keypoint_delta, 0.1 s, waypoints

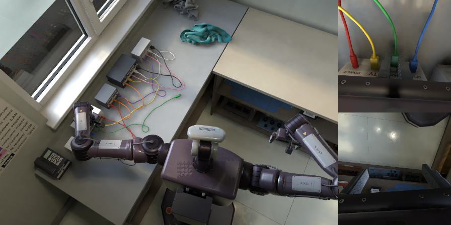R 448 1328 435, 0 100 0, -95 0 30, 110. L -564 1515 623, -3 100 1, -49 0 -87, 14. Base. Camera 1561, -8 90 42, 100 8 0

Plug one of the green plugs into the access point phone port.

R500500500500500500500500500 L491500505509499511495499487 B500500500
